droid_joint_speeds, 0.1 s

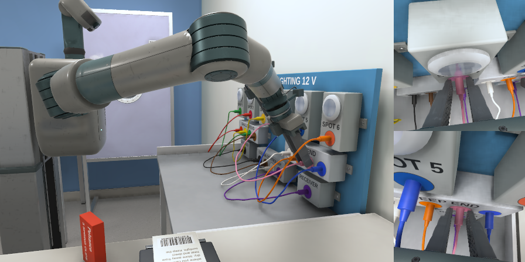R joints 108 43 -114 100 -108 60 -115, 752 -269 147, 51 -1 -86, -1 -100 0, 26. L joints 106 7 -98 80 -102 74 -103, 755 -70 242, 50 -8 -86, -1 -100 8, 26. Torso joints 645. Base. Camera 257 -983 388, 21 96 -18, 98 -21 0

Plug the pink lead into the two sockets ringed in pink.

[0.13, 0.07, 0.03, 0.16, 0.11, 0.13, 0.01, 0.79, 0.11, 0.05, 0.05, 0.20, 0.05, 0.10, 0.12, 0.79, 0.000, 0.000, 0.000, 0.00]
